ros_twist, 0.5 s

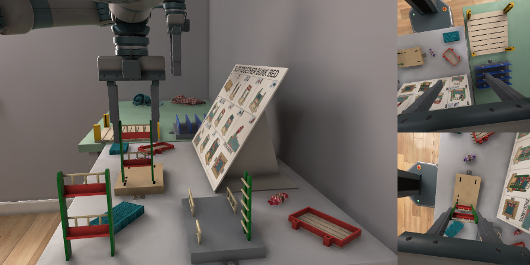R 478 -19 924, 0 0 -100, 100 0 0, 67. L 586 348 1045, 0 0 -100, 0 100 0, 128. Base. Camera 527 -668 1085, 13 96 -23, 99 -13 0

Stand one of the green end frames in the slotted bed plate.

right_twist: {linear: {x: 0.004, y: -0.005, z: -0.009}, angular: {x: 0.01, y: -0.01, z: 0.00}}
right_gripper: {position: 0.061}
left_twist: {linear: {x: 0.000, y: 0.000, z: 0.000}, angular: {x: 0.00, y: 0.00, z: 0.00}}
left_gripper: {position: 0.128}
cmd_vel: {linear: {x: 0.000, y: 0.000}, angular: {z: 0.000}}
